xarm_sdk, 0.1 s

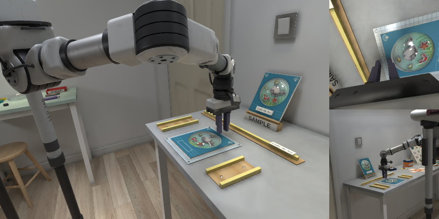R 773 139 33, 1 0 -100, -93 -37 -1, 20. Base. Camera 564 -495 357, 0 94 -34, 100 -3 -8
arm.set_servo_cartesian([772.7, 139.1, 32.5, -179.2, -0.4, -68.1])
arm.set_gripper_position(152)
base.move(0.0, 0.0, 0.0)

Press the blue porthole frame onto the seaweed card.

arm.set_servo_cartesian([774.4, 139.8, 21.5, -180.0, -0.4, -68.2])
base.move(-0.1, 0.0, 0.0)
